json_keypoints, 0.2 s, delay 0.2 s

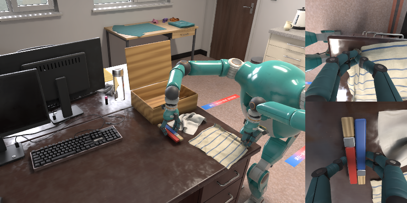R 618 -182 34, -1 0 -100, -100 -1 1, 42, tips 0 -30 145, 12 29 146, -12 29 146. L 341 103 22, 1 -1 -100, 100 1 1, 0, tips 0 5 145, 12 -4 146, -12 -3 146. Base. Camera 1256 599 810, -48 -72 -51, -83 55 1
{"right": {"points": [618.8, -181.2, 153.9, 649.0, -181.3, 33.7, 586.9, -181.9, 34.2], "thumb": [0.0, -29.8, 145.2], "index": [11.5, 29.5, 146.4], "middle": [-11.5, 29.4, 146.4]}, "left": {"points": [339.6, 103.5, 141.7, 351.0, 102.7, 21.8, 331.0, 102.5, 21.6], "thumb": [0.0, 4.8, 145.0], "index": [11.5, -4.4, 146.1], "middle": [-11.5, -2.8, 146.0]}, "base": [0.0, 0.0, 0.000]}

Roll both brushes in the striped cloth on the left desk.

{"right": {"points": [618.4, -180.9, 158.0, 641.0, -181.3, 37.8, 593.8, -181.7, 38.2], "thumb": [0.0, -16.9, 142.2], "index": [11.5, 20.0, 144.3], "middle": [-11.5, 18.8, 144.4]}, "left": {"points": [339.6, 103.5, 141.7, 351.0, 102.8, 21.8, 331.0, 102.6, 21.6], "thumb": [0.0, -23.2, 126.5], "index": [11.5, 17.4, 134.3], "middle": [-11.5, 18.1, 134.2]}, "base": [0.0, 0.1, 0.000]}
